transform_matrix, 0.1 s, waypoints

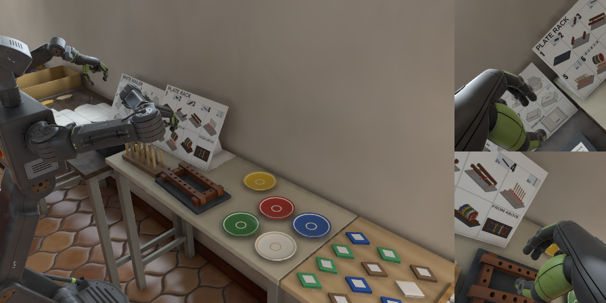R 497 -182 245, 9 -2 -100, 96 -27 9, 36, tips 15 21 124, 24 72 125, 6 72 125, -10 40 66, -22 39 60. L 479 291 346, 17 -5 -98, -95 25 -18, 44, tips 15 -17 124, 24 -76 126, 6 -76 125, -10 -40 66, -22 -39 59. Base. Camera -358 -1462 998, 59 64 -49, 72 -69 -3
right matrix: 0.274 0.958 0.085 0.497 0.962 -0.273 -0.024 -0.182 0.000 0.089 -0.996 0.245; gripper: 0.036; thumb: 0.015 0.021 0.124; index: 0.024 0.072 0.125; middle: 0.006 0.072 0.125; ring: -0.010 0.040 0.066; little: -0.022 0.039 0.060
left matrix: -0.252 -0.952 0.172 0.479 -0.968 0.247 -0.052 0.291 0.007 -0.179 -0.984 0.346; gripper: 0.044; thumb: 0.015 -0.017 0.124; index: 0.024 -0.076 0.126; middle: 0.006 -0.076 0.125; ring: -0.010 -0.040 0.066; little: -0.022 -0.039 0.059
base: 0.000 0.000 0.000

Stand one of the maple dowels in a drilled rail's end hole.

right matrix: 0.273 0.958 0.087 0.500 0.962 -0.272 -0.024 -0.169 0.001 0.090 -0.996 0.229; gripper: 0.035; index: 0.024 0.072 0.126; little: -0.021 0.039 0.060
left matrix: -0.258 -0.952 0.167 0.480 -0.966 0.253 -0.050 0.289 0.006 -0.175 -0.985 0.347; index: 0.024 -0.076 0.125; little: -0.021 -0.039 0.060
base: 0.000 0.001 0.000
